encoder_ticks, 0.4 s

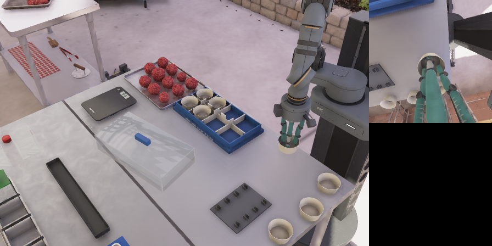R joints 75 -104 15 137 -7 32 80, 319 -30 94, -1 1 -100, -87 -50 0, 38. Torso joints 784. Base. Camera 1218 541 1092, -44 -60 -66, -78 62 -5
2900,870,2224,3605,1966,2415,2955,38,784,0,0,2048

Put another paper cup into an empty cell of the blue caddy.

3036,985,2213,3586,1944,2451,2706,38,785,0,0,2048
